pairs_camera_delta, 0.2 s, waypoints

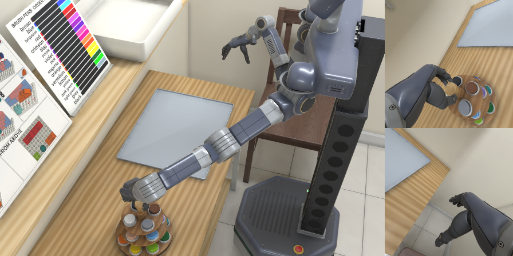R 207 -327 2116, 0 72 70, -95 -22 22, 96, tips 15 -12 123, 21 106 124, 4 106 125, -13 107 122, -28 104 102. L -167 241 1432, -1 72 70, 58 57 -58, 30, tips 16 -24 124, 24 -69 125, 6 -69 125, -10 -43 56, -22 -42 51. Base. Camera 1357, 0 -72 -70

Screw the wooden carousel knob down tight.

R: position x=+0 y=+0 z=+0 rotation rx=-0.1 ry=+0.0 rz=+0.0 | L: position x=-1 y=+0 z=+0 rotation rx=-0.5 ry=-1.2 rz=-1.6 grip=-15 thumb thumb_x=-1 thumb_y=-6 thumb_z=-1 index index_x=-1 index_y=+3 index_z=+0 middle middle_x=+0 middle_y=+2 middle_z=-1 ring ring_x=+0 ring_y=+1 ring_z=+0 little little_x=+1 little_y=+0 little_z=+0 | base forward=+0 left=+0 turn_left=+0.0
